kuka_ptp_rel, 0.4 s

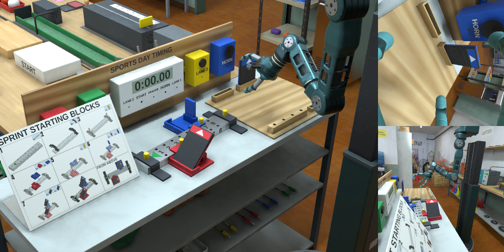R joints 18 -3 125 31 -101 35, 488 -57 192, 79 -13 -59, 29 -77 56, 132, tips 0 -74 152, 64 37 152, -64 37 152. Torso joints 828. Base. Camera -809 1355 1132, 65 -54 -53, -64 -77 0

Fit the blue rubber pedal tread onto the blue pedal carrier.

PTP_REL {A1 6.28, A2 6.83, A3 -5.89, A4 9.84, A5 4.99, A6 23.69}
GRIP(132.4)
